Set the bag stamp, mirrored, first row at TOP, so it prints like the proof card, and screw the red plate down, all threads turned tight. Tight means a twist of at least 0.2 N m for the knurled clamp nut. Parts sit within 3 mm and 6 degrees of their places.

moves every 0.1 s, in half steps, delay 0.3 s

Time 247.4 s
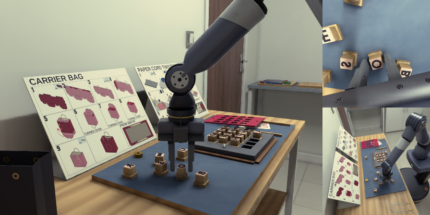C512 R512575418500600500599500489034e565451410

R501498501500500500466
hold
hold
hold
hold
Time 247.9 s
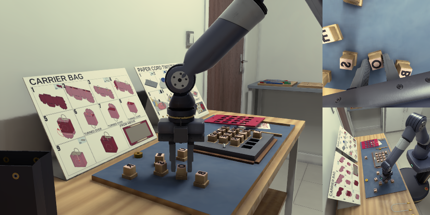C512 R512575418500600500599500489025e565451410

hold
R504490501
R507476504500502500500
R522456518500506500500
R546436539500510500500
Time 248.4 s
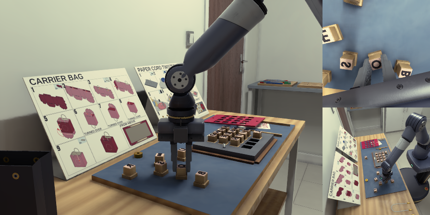C512 R512575418500600500599500489022e565451410

R572434561500514500500
R588456573500518500500
R596478582500520500500
R598492586500520500500
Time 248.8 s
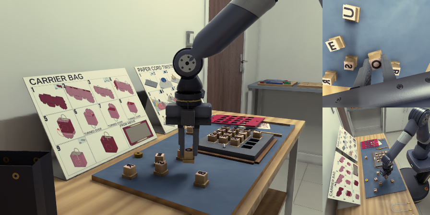C512 R519564424500600500599500484022e573444412

R598500586500520497500
R598500583501520499500
R601500586501522499500
R599500584500522500500
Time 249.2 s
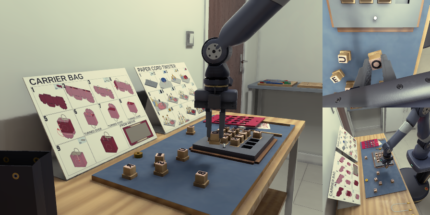C512 R537560439499600500596500471022e587436419

R595506583500520500500
R592516580501518499500
R579528568501516499500
R555534547501512499500
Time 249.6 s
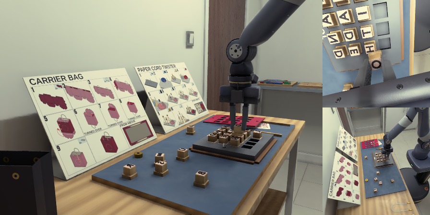C512 R561560460499600499589500454022e598434426

R530528526
R512514511501502499500
hold
hold
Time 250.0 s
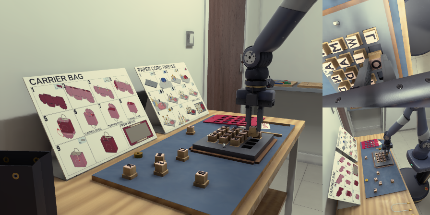C512 R575566472500600500584500445022e602436435

hold
hold
hold
R499500499
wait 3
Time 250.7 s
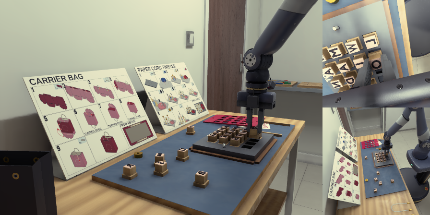C512 R576567473500600500583500445022e602437437

R503502500
R501506501
R501510501503502500500
R501510501
R501510499
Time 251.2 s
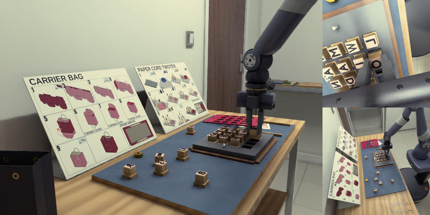C512 R576567473500600500583500445022e602437437

R501510499
R500510500
R501510501
R501510501
